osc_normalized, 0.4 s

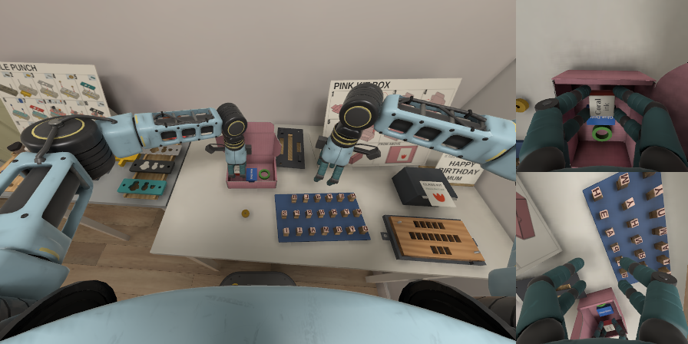R 420 -199 131, 0 0 -100, -94 33 0, 47, tips 19 -32 130, 19 32 131, -19 32 131, -19 -32 131. L 489 68 41, 0 0 -100, 100 1 0, 28, tips 19 22 131, 19 -22 131, -19 -23 131, -19 23 131. Base. Head 0 56. Camera 125 -1 566, 56 0 -83, 0 -100 0

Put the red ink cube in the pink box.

[0.000, 0.000, 0.000, 0.000, 0.000, 0.000, 0.15, 0.000, 0.000, 0.000, 0.000, 0.000, 0.000, 0.000, 0.000, 0.000, 0.000, 0.000, 0.000, 0.002, 0.003, -0.098, 0.000, 0.000, 0.000, 0.76, 0.001, 0.014, 0.005, 0.000, -0.018, 0.009, 0.000, -0.018, 0.008, 0.000, 0.015, 0.003, 0.000, 0.000, 0.000, 0.000, 0.000]
